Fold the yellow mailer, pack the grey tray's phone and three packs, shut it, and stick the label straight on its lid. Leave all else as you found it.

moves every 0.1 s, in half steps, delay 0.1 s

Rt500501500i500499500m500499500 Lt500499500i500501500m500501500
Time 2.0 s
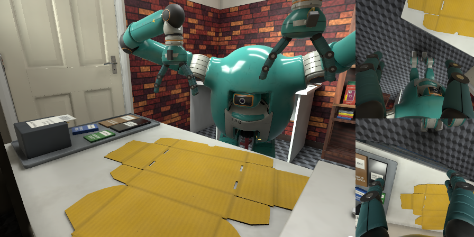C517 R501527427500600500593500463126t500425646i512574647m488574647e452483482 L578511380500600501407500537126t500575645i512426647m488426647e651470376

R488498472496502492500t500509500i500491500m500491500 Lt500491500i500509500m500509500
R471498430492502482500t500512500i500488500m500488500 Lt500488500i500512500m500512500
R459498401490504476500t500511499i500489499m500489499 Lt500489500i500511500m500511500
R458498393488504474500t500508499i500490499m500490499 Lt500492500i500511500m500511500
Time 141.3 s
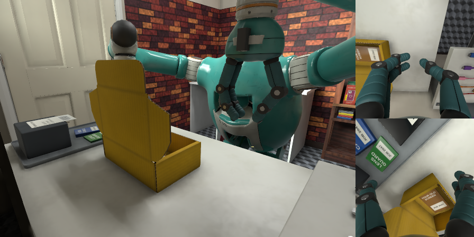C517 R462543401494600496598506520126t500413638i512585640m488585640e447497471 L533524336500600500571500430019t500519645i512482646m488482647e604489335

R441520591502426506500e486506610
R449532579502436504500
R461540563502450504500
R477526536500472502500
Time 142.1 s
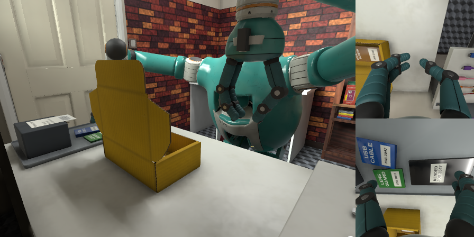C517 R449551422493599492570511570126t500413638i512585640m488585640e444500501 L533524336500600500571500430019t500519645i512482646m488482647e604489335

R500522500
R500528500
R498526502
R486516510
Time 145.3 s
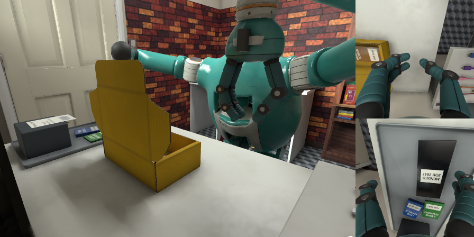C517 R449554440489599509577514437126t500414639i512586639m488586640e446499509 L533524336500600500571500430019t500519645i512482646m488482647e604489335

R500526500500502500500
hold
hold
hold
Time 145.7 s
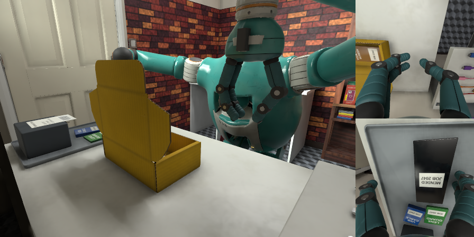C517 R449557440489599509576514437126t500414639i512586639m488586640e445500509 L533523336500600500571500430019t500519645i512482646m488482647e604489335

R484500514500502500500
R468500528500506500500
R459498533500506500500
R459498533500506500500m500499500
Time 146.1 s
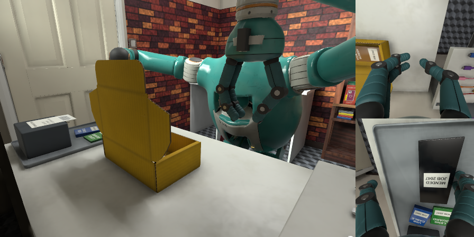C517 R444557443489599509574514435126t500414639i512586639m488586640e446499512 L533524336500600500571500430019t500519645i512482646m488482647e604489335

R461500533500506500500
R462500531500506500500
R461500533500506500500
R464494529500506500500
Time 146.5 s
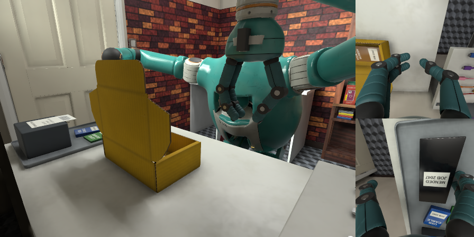C517 R436557450490599510572514432126t500414639i512586639m488585640e448498519 L533524336500600500571500430019t500519645i512482646m488482647e604489335

R480470516
R498450502
R504460496
hold
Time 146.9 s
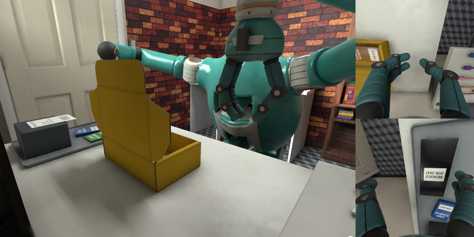C517 R432550453490599510570514430126t500414639i512586639m488585640e450497522 L533524336500600500571500430019t500519645i512482646m488482647e604489335

hold
hold
R506500494500462496500t500502501i500498501m500499501
R512498488500426492500t500506503i500495502m500495502
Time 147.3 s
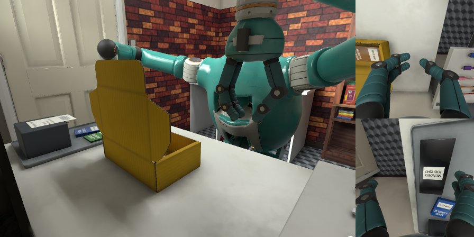C517 R433549453490599509572514432126t500414639i512586640m488585640e450497521 L533524336500600500571500430019t500519645i512482646m488482647e604489335

R516496486500410490500t500502501i500498501m500499501e504490506
R516496488500410490500t500506503i500495502m500495502e502494502
R514496488500410490500t500510505i500492504m500492504e500500500
R512500488500410488500t500498499i500501500m500501500e500500500
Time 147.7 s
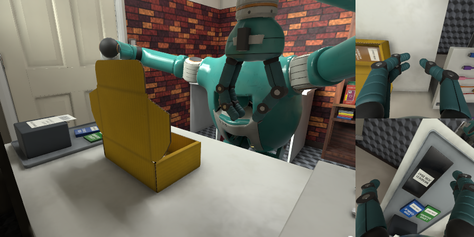C517 R436548450493600503600507499126t500421643i512579642m488580642e450496522 L533523336500600500571500430019t500519645i512482646m488482647e604489335

R512498488500410488500
R510504488500414490500i500505498
R512522488500424492500
R512536490500442494500
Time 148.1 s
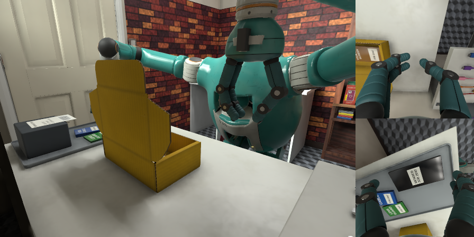C517 R439549447499600501585501553126t500416640i512583641m488583641e450496521 L533524336500600500571500430019t500519645i512482646m488482647e604489335

R508528494500468496500t500499500
hold
hold
hold
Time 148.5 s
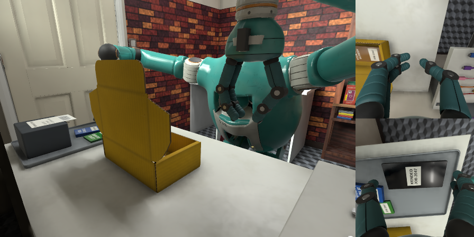C517 R440554446501600501572499569126t500415640i512583641m488583641e449498520 L533523336500600500571500430019t500519645i512482646m488482647e604489335

R500506498
R500518496
R500526496
R500524498
R500518500
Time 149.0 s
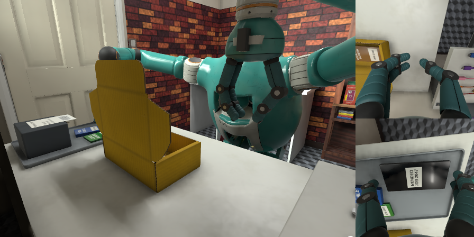C517 R440557446501600501573499569126t500415640i512583641m488583641e449499519 L533524336500600500571500430019t500519645i512482646m488482647e604489335

R500510500
R500506500
R500506500
Rt500510506i500492505m500491505
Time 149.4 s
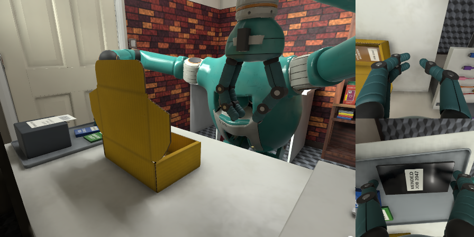C517 R440559446501600501573499569126t500415640i512583641m488583641e448499519 L533524336500600500571500430019t500519645i512482646m488482647e604489335

Rt500513505i500488505m500487505
R500502500500500500500i500499500m500499500
Rt500508503i500496501m500496501
R500506502t500516507i500488505m500487505
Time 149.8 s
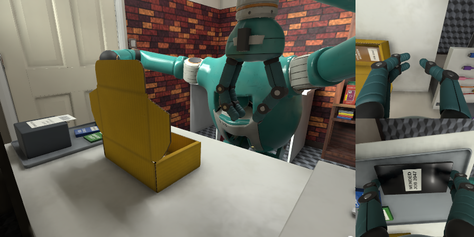C517 R440559445500600500573500569126t500420642i512579643m488579643e448499520 L533523336500600500571500430019t500519645i512482646m488482647e604489335

Rt500524508i500480507m500479507
hold
Rt500526507i500480506m500480506
R500506500
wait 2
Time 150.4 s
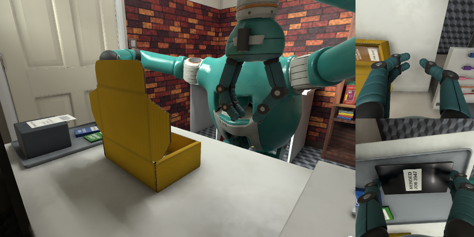C517 R440559445500600500573500569126t500421643i512577644m488577644e449499520 L533524336500600500571500430019t500519645i512482646m488482647e604489335

hold
R500506502
R500498502
R502484502502500498500
R504456498
R508420488502504498500
R521418462500518500500
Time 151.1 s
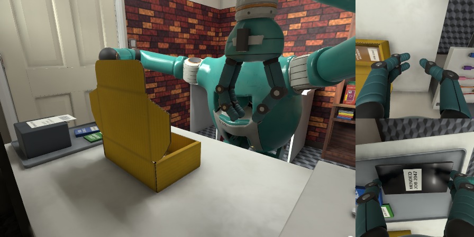C517 R440555446501600501573499569126t500422643i512577644m488577644e449499520 L533524336500600500571500430019t500519645i512482646m488482647e604489335

R539450429500542500500
R551478407500556500500e479502408
R553490401500558500500e486498400
R553494401500558500500
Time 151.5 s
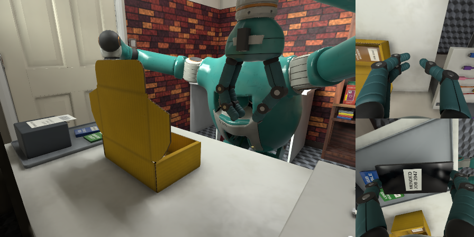C517 R448543432502600501588498547126t500422643i512577644m488577644e445498506 L533524336500600500571500430019t500519645i512482646m488482647e604489335

R555496401500558500500
R555494401500556500500t500524507m500479506
R555494401498558500500
R555494401498558502500e524490398
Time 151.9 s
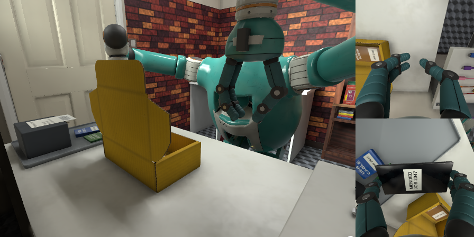C517 R460542411502600501600498507126t500421643i512577644m488577644e445498483 L533524336500600500571500430019t500519645i512482646m488482647e604489335

R555494401498558502500e532488400
R555494401498558500500e540486401
R555496401500556500500
R553492401498556500500
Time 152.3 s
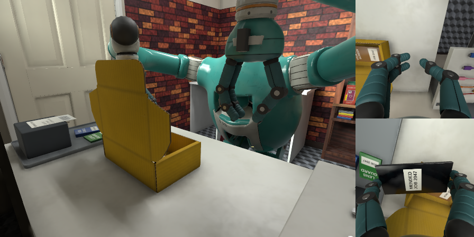C517 R472541389502600500593498464126t500421643i512577644m488577644e451496461 L533524336500600500571500430019t500519645i512482646m488482647e604489335

R555494403498556500500
R547500417498544500500
R533512440498522502500
R517528466
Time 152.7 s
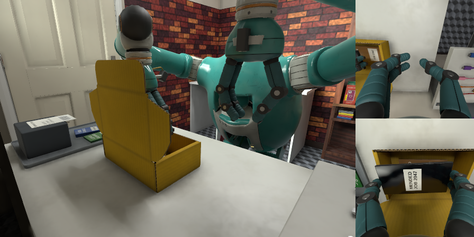C517 R483540369502600499573498431126t500421643i512577644m488577644e464495441 L533524336500600500571500430019t500519645i512482646m488482647e604489335

R506542488e504514490
R502552498
R498554502
R500550502
